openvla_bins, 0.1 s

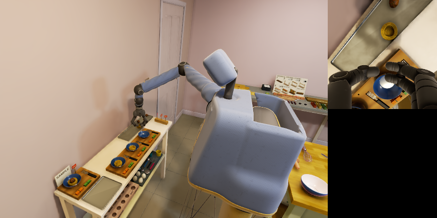R -227 157 1657, -5 89 45, 95 -9 28, 12, tips 0 -18 159, 15 16 160, -15 17 160. Base. Camera 994, 5 -89 -46

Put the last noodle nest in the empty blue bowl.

129 121 148 127 126 131 20 128 128 128 128 128 128 128 128 128 128 128 128
